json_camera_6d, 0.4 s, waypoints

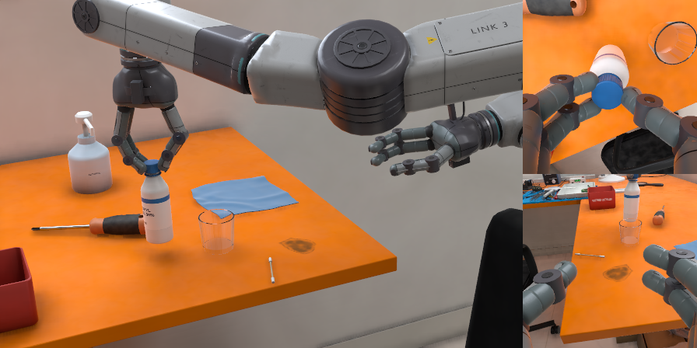R 197 -21 1252, -93 30 -19, -29 -34 89, 54, tips 0 -36 146, 12 35 146, -12 35 146. L -162 -19 1205, 4 93 37, 99 2 -17, 15, tips 0 17 145, 12 -17 146, -12 -14 146. Camera 578, -4 -93 -37
{"right": {"position": [0.197, -0.021, 1.252], "rotation": [-0.208, -0.888, -0.410, -0.290, -0.344, 0.893], "gripper": 0.054, "thumb": [0.000, -0.036, 0.146], "index": [0.012, 0.035, 0.146], "middle": [-0.012, 0.035, 0.146]}, "left": {"position": [-0.162, -0.019, 1.205], "rotation": [0.164, -0.374, 0.913, 0.985, 0.021, -0.169], "gripper": 0.015, "thumb": [0.000, 0.017, 0.145], "index": [0.012, -0.017, 0.146], "middle": [-0.012, -0.014, 0.146]}}

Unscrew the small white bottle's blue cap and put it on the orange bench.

{"right": {"position": [0.197, -0.020, 1.252], "rotation": [-0.208, -0.888, -0.410, -0.290, -0.345, 0.893], "gripper": 0.054, "thumb": [0.000, -0.037, 0.146], "index": [0.012, 0.035, 0.147], "middle": [-0.012, 0.035, 0.147]}, "left": {"position": [-0.114, -0.067, 1.186], "rotation": [0.322, -0.364, 0.874, 0.946, 0.081, -0.314], "gripper": 0.001, "thumb": [0.000, -0.007, 0.133], "index": [0.012, 0.005, 0.136], "middle": [-0.012, 0.003, 0.138]}}
